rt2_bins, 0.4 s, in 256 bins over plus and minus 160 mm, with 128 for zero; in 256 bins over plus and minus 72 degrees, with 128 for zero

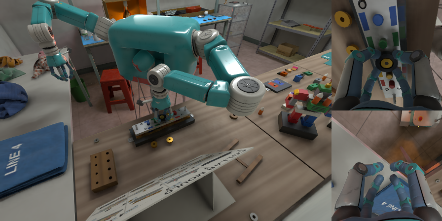R 308 -378 184, 0 0 -100, 68 73 0, 20, tips 0 -17 123, 17 0 123, 0 17 123, -17 0 123. L 295 153 77, 1 0 -100, -9 -100 0, 33, tips 0 22 123, 23 0 123, 0 -24 122, -24 0 122. Base. Camera 737 379 576, -66 -31 -68, -39 92 -3

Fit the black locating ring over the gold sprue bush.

0 128 128 128 128 128 128 214 128 128 128 128 128 128 128 128 128 128 128 128 128 128 123 128 127 128 219 128 128 128 128 128 128 128 128 128 128 128 128 128 128 128
